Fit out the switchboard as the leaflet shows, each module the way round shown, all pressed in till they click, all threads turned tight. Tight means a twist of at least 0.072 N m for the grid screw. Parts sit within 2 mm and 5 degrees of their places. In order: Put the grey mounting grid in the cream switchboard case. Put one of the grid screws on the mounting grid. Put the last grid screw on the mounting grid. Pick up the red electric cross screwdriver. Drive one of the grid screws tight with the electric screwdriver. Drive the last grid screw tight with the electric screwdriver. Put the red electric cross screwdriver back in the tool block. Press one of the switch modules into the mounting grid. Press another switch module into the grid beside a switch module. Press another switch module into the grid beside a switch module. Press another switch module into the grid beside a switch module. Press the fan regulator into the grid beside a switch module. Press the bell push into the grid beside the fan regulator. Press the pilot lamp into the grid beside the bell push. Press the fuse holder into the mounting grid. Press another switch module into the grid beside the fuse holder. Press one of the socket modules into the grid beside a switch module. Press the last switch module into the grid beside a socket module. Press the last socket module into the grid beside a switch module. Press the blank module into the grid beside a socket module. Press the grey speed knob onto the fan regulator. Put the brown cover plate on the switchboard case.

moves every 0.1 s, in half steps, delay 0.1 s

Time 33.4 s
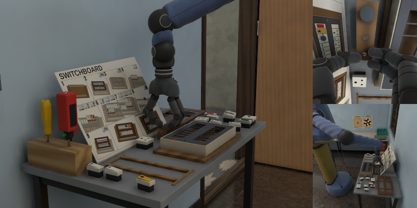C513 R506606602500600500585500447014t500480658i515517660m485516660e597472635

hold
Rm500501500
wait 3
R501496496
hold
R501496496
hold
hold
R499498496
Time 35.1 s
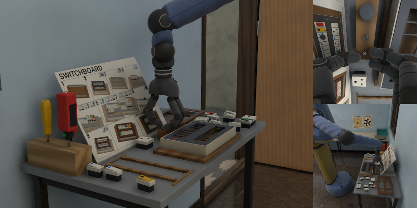C513 R506606601500600500585500447017t500480658i515519660m485519660e597472635

Rt500503500i500495500m500495500
Rt500503500i500495500m500495500
Ri500495500m500495500
Rt500503500i500495500m500495500
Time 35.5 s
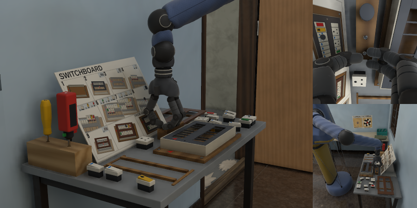C513 R506606601500600500585500447005t500485658i515512660m485513660e597472635

Rt500504500i500496500m500495500
R500492498
R500486498t500500499i500499499m500500499
R501474496
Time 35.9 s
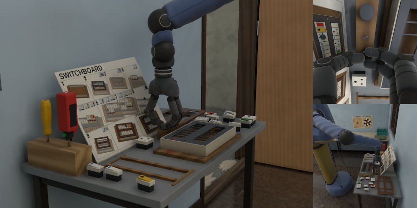C513 R506605601500600500585500447000t500488659i515509661m485507660e597472635

R501462494
R501458480t500501500i500498499m500499500
R501464459
R503476435
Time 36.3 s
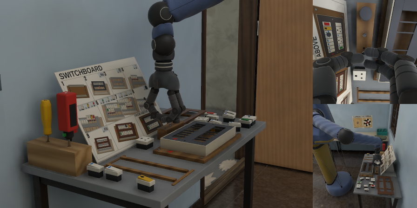C513 R506599600500600500585500447000t500487658i515508660m485508659e598469637

R506488413
R509494401
R509496399e466510480
R522496407
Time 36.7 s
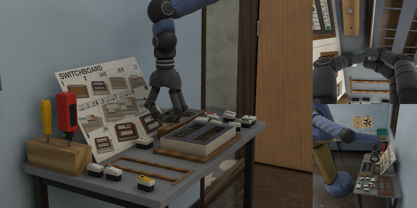C513 R507596583500600500585500447000t500488658i515508660m485507659e593470634

R544494418
R556500437
R556510456
R539520472
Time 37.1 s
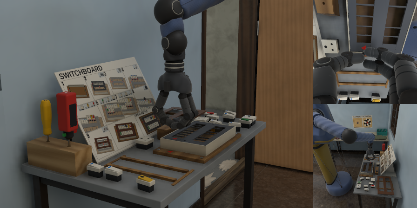C513 R516596566500600501585501447000t500488658i515508660m485507659e591472632

R520530484499498498500
R508526494
R503510497
hold
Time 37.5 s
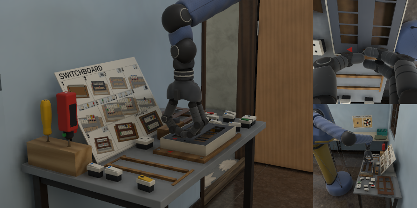C513 R521601562500600500585500448000t500488658i515508660m485507659e592476632

hold
R500498498
hold
R499500498
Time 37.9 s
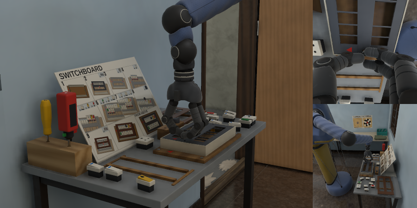C513 R521602562500600500585500448000t500488658i515508660m485507659e592476632

R499502498
R500502498
R500502498
R500502498
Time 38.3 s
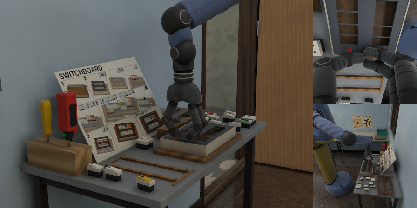C513 R521602562501600500585499448000t500488658i515508660m485507659e592477631

R500504498
hold
R501500496
hold
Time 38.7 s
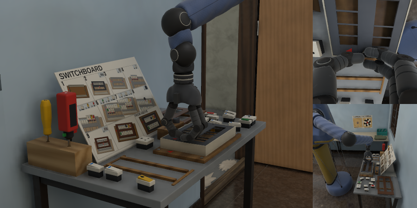C513 R521603562501600500585499448000t500488658i515508660m485507659e592477631

R502498499
hold
R500498498
Ri500499500
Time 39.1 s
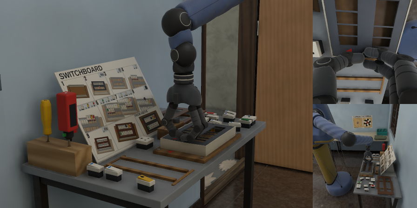C513 R521604562500600500585500448000t500487659i515508660m485507659e592477631

Rt500500499i500500499
Rt500498500i500502500m500502500
Rt500497500i500503500m500503500
Rt500495500i500505500m500505500
Rt500492500i500510500m500510500
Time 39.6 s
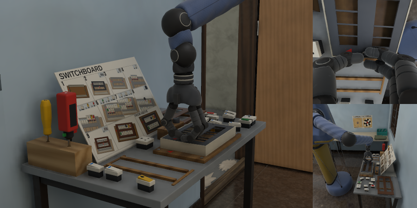C513 R521604562500600500585500448002t500485659i515510660m485509659e592478631

Rt500494500m500510501
hold
hold
hold
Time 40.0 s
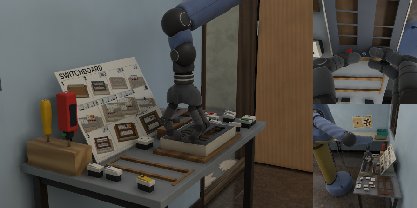C513 R521604562500600500585500448018t500479659i515519660m485519660e592478631

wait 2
R500490498
R500478498
R500470498e503482507
R501472496e501482506
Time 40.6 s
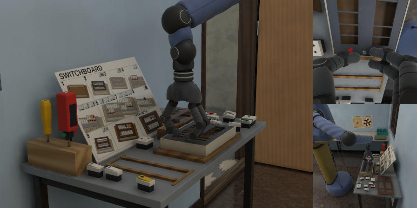C513 R521602562500600500585500448018t500479659i515519660m485519660e592477632

R501478496
hold
hold
hold
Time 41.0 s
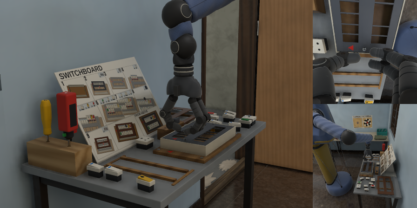C513 R521598562500600500585500448018t500479659i515519660m485519660e592474632

hold
R498498518
R492498541
R487498563500502502500
R483500578
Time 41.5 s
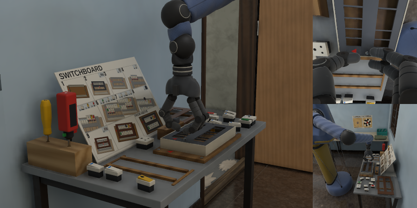C513 R520598565501600500585500448018t500479659i515519660m485519660e594473634

R484500587
R483500590
R481500590e520482513
R481500590e514484510
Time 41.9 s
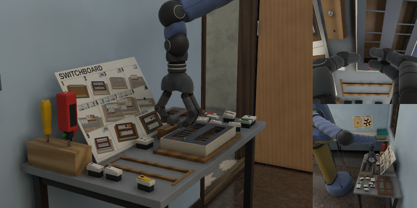C513 R517599582500600499585500447018t500479659i515519660m485519660e601471637

R482498584
R486500577
R488498559
R493498537
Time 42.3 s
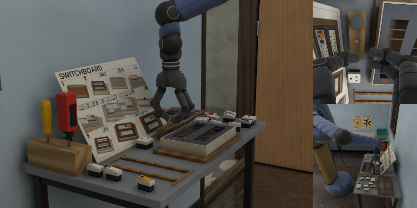C513 R512599604500600499585499447018t500479659i515519660m485519660e604468639

R498496518
R499496504
hold
hold
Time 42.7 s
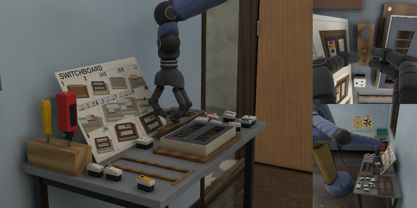C513 R511599610500600499585500447018t500479659i515519660m485519660e604468640

R501512496
R501524494
R501526494
R500518498
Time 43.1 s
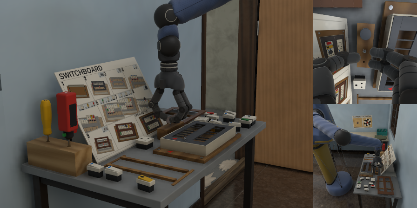C513 R511603609500600500585500447018t500479659i515519660m485519660e604470639

R500508498
hold
hold
hold
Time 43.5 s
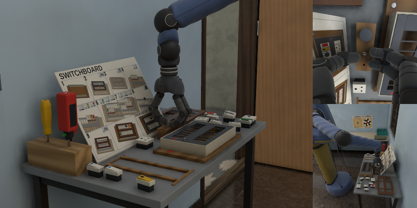C513 R511605609500600500585500447018t500479659i515519660m485519660e603471639

Rt500506500i500495500m500496500
Rm500495500
Rt500506500i500495500m500495500
Rt500504500i500494500m500495500
Rt500503500i500495500m500495500
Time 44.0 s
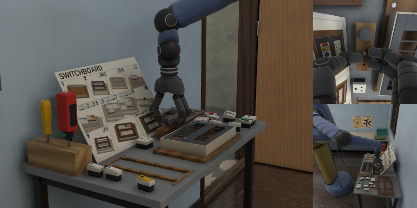C513 R511605609500600500585500447010t500483659i515516660m485516660e603471639

Rt500503500i500494500m500495500
Rt500504500i500494500m500495500
R500498498t500504500m500496500
R500496498t500500499i500499499m500500499
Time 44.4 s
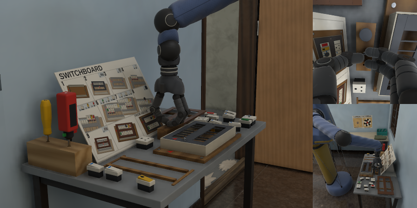C513 R511605609500600500585500447000t500487659i515509661m485510660e603471639

R500492498i500499498m500500499
R502484499
R502470499t500501499i500498499m500499500
R506458499
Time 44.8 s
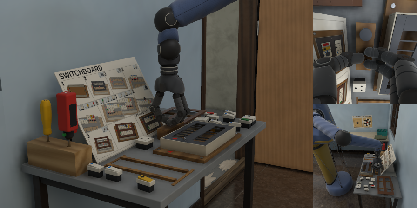C513 R511604609500600500585500447000t500487658i515508660m485508659e604470639

R521458505
R542468512
R565482520
R582490526e572484527
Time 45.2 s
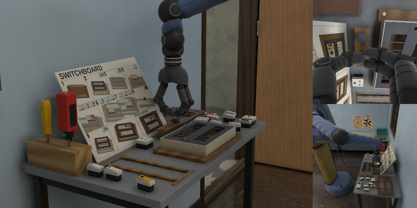C513 R516597611500600500585500447000t500488658i515508660m485508659e610466642

R589494523
R587492513
R581494488
R572496466
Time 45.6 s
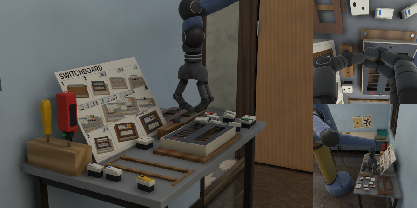C513 R534595616499600500585500447000t500488658i515508660m485508659e627463648

R555506458500500498500
R540516462
R523526475
R511530486
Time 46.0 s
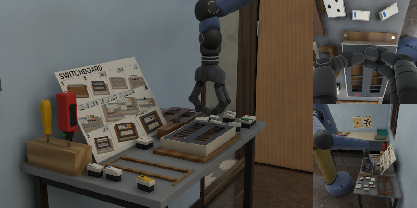C513 R547597608500600500585500447000t500488658i515508660m485508659e635465649

R504520493
Re496500499
hold
hold
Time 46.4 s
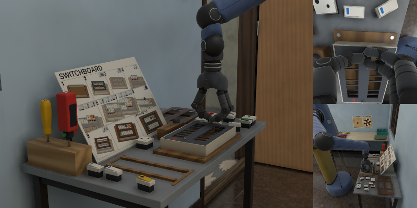C513 R548602607500600500585500447000t500488658i515508660m485508659e634467649

R503498497
R503500497
R501502496
R501502496
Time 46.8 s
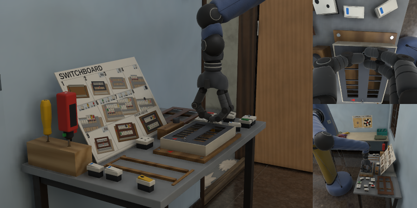C513 R548602607500600500585500447000t500488658i515508660m485508659e634467649

R501502496
R500502498
R500502498
R500500498
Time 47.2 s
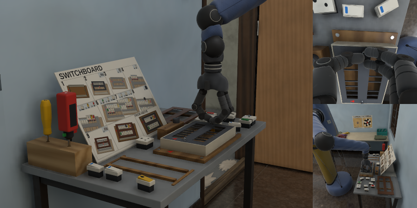C513 R548603606500600500585500447000t500488658i515508660m485508659e634467649

R500500498
hold
hold
R500496498
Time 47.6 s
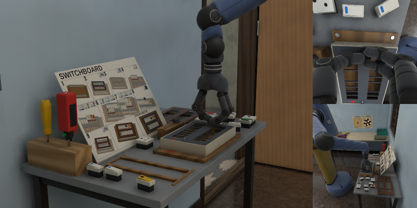C513 R548603606500600500585500447000t500488658i515508660m485508659e634467649

R500494498
R500490498
R500488498
hold
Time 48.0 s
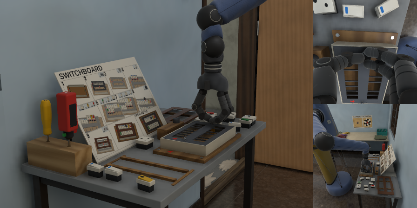C513 R548602607500600500585500447000t500488658i515508660m485508659e634467649

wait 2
R501496496
hold
R501498496
R503502497
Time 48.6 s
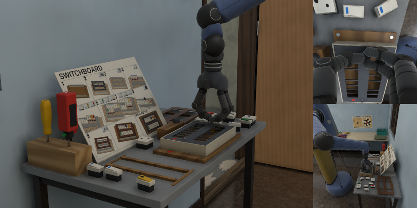C513 R548602606500600500585500447000t500488658i515508660m485508659e634467649

R503504497
R500502498
R499502498
R500502498
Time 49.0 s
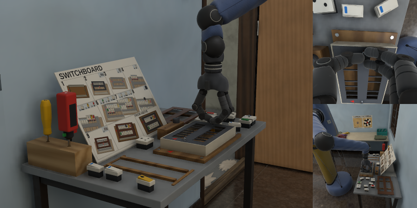C513 R548603606500600500585500447000t500488658i515508660m485508659e634467649

hold
hold
hold
Rt500501500i500499500
Rt500500499i500499500
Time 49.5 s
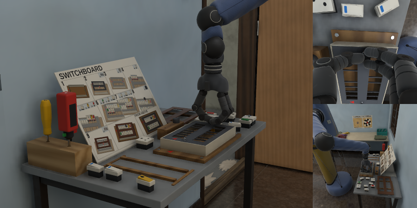C513 R548604606500600500585500447000t500487658i515508660m485508659e634468649

Rt500498500i500502500m500502500
Rt500497500i500503500m500503500
Rt500496500i500505500m500505500
Rt500492500i500510500m500510500
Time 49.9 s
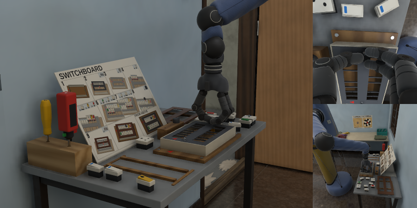C513 R548604606500600500585500447002t500485658i515510660m485509659e634468649

Rt500494500
Rm500507501
hold
hold
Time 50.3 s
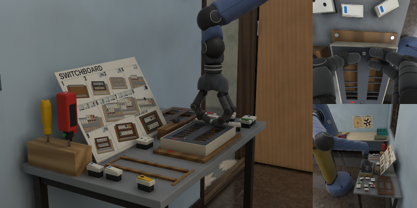C513 R548603606500600500585500447017t500479658i515519660m485518660e634468649

R500486498
R500466498
R500454498
R501454496
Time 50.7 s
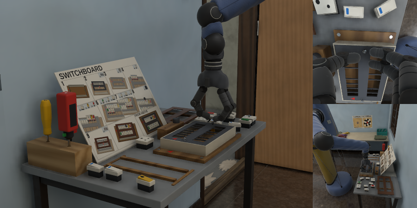C513 R548599606500600500585500447018t500479658i515519660m485519660e635466649

R501468496
hold
hold
hold
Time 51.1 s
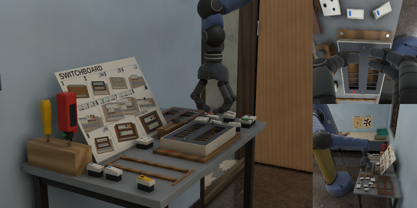C513 R548594606500600500585500447018t500479658i515519660m485519660e636464650

hold
Rt500498503i500503502m500503502
Rt500483514i500518513m500518513
Rt500460521i500544521m500544521
Rt500443516i500559516m500559516
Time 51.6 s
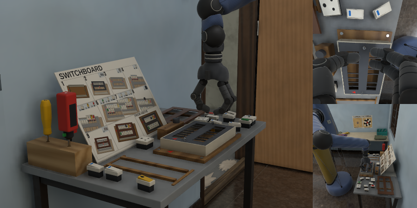C513 R548594606500600500585500447021t500477660i515521661m485520661e636464650

Rt500446505i500553505m500553505
Rt500468499
Rt500484497i500515497m500515497
hold
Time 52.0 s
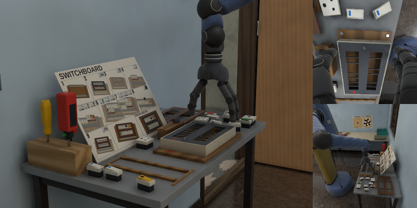C513 R548594606500600500585500447149t500414678i515585679m485585679e636464650

Rt500497499
R490492491500502500500t500507499i500491500m500491500
R474484479500510502500t500511500i500488500m500488500e476496496
R455474465499520504500t500511500i500489500m500489500
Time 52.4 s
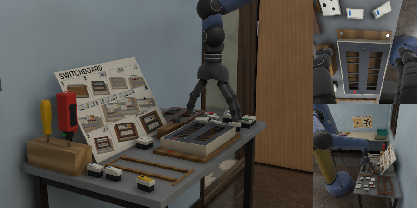C513 R548594606500600500584500446152t500410677i515589678m485589678e635464650

R437468452497528503500t500509499i500490499m500489499
R427462444497532503500t500507500i500489500m500489500
R423460443497532503500t500506500i500489500m500489500
R423460443497532505500t500506500i500488500m500488500e438496483
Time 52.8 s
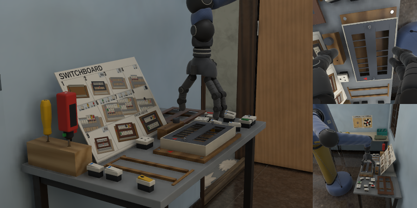C513 R537589598497600498575501433130t500422677i515575678m485574678e625463647

R422460440497534505500t500507500i500489500m500488500
R424460441497534505500t500507500i500489500m500488500
R426462441497532505500t500508500i500488500m500488500
R424460441499534506500t500508500i500488500m500488500
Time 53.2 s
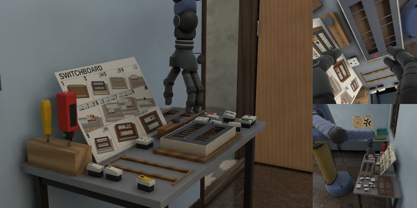C513 R518580584493600497553501415106t500431677i515560678m485559678e610463643

R422460440499534506500t500509500i500488500m500488500e425478470
R424462441499532504500t500509500i500488500m500489500e423460469
R424458441499532506500t500510500i500495500m500495500e424472464
R424460441499534506500t500510500i500495500m500495500e429490461
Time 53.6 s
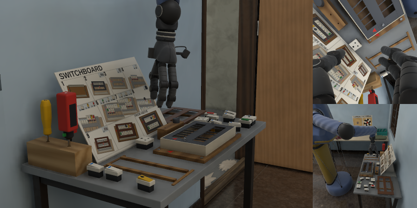C513 R501572572488599498529501404082t500441677i515546678m485545678e593459636

R423460443499534506500t500509500i500497500e428474458
R423462443501532506500t500511500m500498500e423456453
R422458440501534506500t500501500i500497500m500497500e422466447
R424460439501534506500t500502500i500499500m500499500e425468443
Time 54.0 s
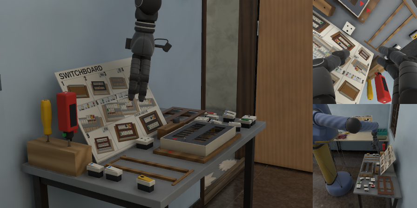C513 R483564560484599501504501400066t500453677i515541678m485541678e576452626

R426460439501532506500t500502500i500498500m500499500e426456439
R424460441503532507500t500504499m500499499e425466433
R426462441503534507500t500501500i500499500m500500499e428478430
R424460439501534506500t500502500i500501500m500501500e428458421
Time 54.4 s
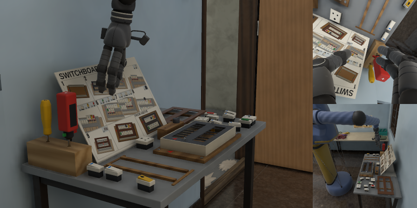C513 R466556547481598506479501402061t500456677i515540678m485540678e560444612

R426460441501532506500t500501500e431456418
R432468447503528507500
R449484457503524505500e455498438
R464498471501516504500e466486451
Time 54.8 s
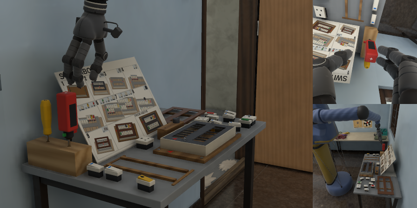C513 R450548535479597511456501410061t500457677i515540678m485540678e545436595

R481518483501508502500e476490463
R494520492e491504486
R499510496e497508495
R500500498500500502500
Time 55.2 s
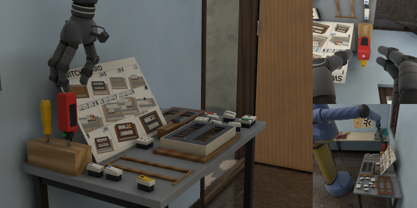C513 R445551532478597514448501414060t500458677i515541678m485540678e540434587

hold
hold
R493518504
R485540513
